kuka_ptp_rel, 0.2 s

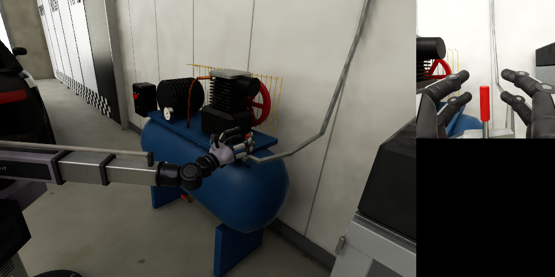R joints 92 134 147 117 -48 -19, 179 -930 961, 64 -69 34, -73 -68 0, 44, tips 18 -30 147, 18 30 147, -18 30 147, -18 -29 147. Torso joints 546. Camera -590 -856 1280, 91 7 -40, 8 -100 2

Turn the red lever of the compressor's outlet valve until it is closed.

PTP_REL {A1 -0.09, A2 0.5, A3 0.5, A4 0.01, A5 0.09, A6 -0.03}
GRIP(41.8)
SET_thumb({thumb_x 0.0, thumb_y 2.9, thumb_z 0.0})
SET_index({index_x 0.0, index_y -2.8, index_z -0.1})
SET_middle({middle_x 0.0, middle_y -2.8, middle_z -0.1})
SET_ring({ring_x 0.0, ring_y 2.8, ring_z 0.1})
